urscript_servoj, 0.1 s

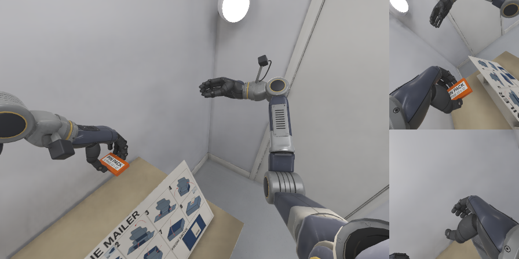R joints 28 60 -8 66 80 -81 31, 642 -203 1330, 0 98 -20, 100 0 0, 45, tips 15 17 125, 21 77 125, 4 77 125, -12 77 122, -27 80 109. L joints 48 84 -60 105 88 -84 5, 464 118 1242, 0 0 -100, -64 77 0, 37, tips 15 -20 124, 21 -72 126, 4 -72 126, -13 -71 122, -28 -69 109. Torso joints 720. Base. Camera 122 -25 1593, 75 -20 -63, -26 -97 0
servoj([0.4902, 1.0491, -0.1353, 1.1448, 1.3899, -1.4103, 0.5406]) # right
rq_move(136) # right
set_thumb([0.015, 0.017, 0.125]) # right
set_index([0.021, 0.077, 0.125]) # right
set_middle([0.004, 0.077, 0.125]) # right
set_ring([-0.012, 0.077, 0.122]) # right
set_little([-0.027, 0.080, 0.109]) # right
servoj([0.8343, 1.4662, -1.0463, 1.8258, 1.5409, -1.4589, 0.0801]) # left
rq_move(156) # left
set_thumb([0.015, -0.020, 0.124]) # left
set_index([0.021, -0.072, 0.126]) # left
set_middle([0.004, -0.072, 0.126]) # left
set_ring([-0.013, -0.071, 0.122]) # left
set_little([-0.028, -0.069, 0.109]) # left
set_torso([0.720])
set_base([0.000, 0.000, 0.0000])

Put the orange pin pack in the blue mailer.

set_thumb([0.015, 0.017, 0.124]) # right
set_middle([0.004, 0.076, 0.126]) # right
set_little([-0.027, 0.079, 0.109]) # right
servoj([0.8336, 1.4669, -1.0459, 1.8260, 1.5411, -1.4588, 0.0814]) # left
rq_move(197) # left
set_thumb([0.014, -0.035, 0.121]) # left
set_index([0.021, -0.066, 0.125]) # left
set_middle([0.004, -0.066, 0.124]) # left
set_ring([-0.013, -0.068, 0.121]) # left
set_little([-0.028, -0.068, 0.109]) # left
set_base([-0.034, 0.020, 0.0503])
